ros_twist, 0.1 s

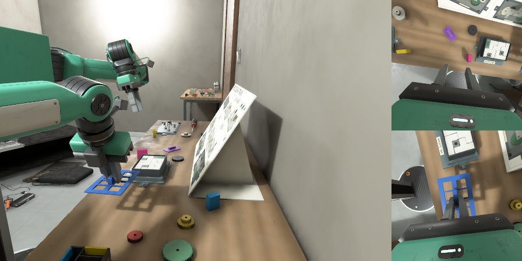R 482 -184 875, 2 40 -92, 100 -7 -1, 11. L 435 184 973, 27 -4 -96, 0 -100 4, 43. Base. Camera 696 -688 1124, -5 97 -25, 100 6 2

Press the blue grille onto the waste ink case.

right_twist: {linear: {x: 0.047, y: 0.199, z: 0.062}, angular: {x: 0.00, y: 0.00, z: 0.09}}
right_gripper: {position: 0.000}
left_twist: {linear: {x: 0.000, y: 0.000, z: 0.000}, angular: {x: 0.00, y: 0.00, z: 0.00}}
left_gripper: {position: 0.043}
cmd_vel: {linear: {x: 0.000, y: 0.000}, angular: {z: 0.00}}
